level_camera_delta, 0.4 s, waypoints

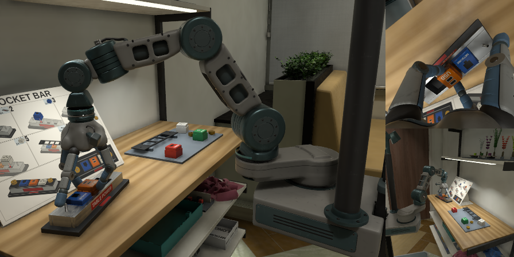R -263 331 730, 0 100 0, -98 0 20, 35, tips 0 -28 157, 118 0 144, 0 26 157, -118 0 144. Base. Camera 392, -1 26 96, 100 2 0

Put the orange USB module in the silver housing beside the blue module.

R500505500500500500485t500514495i503500497m500477489r497500497 B500500500
